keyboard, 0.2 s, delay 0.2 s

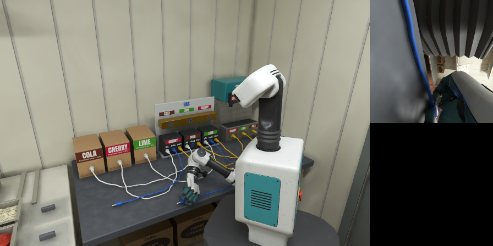R -9 752 918, -64 69 -35, 48 0 -88, 4, tips 18 32 105, 18 60 107, 7 44 72, -10 40 64, -21 40 57. Base. Camera 753, 0 35 94, 100 0 0

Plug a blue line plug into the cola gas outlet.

> x4 middle 0 0 -2 ring 0 0 -1 little 0 1 -1
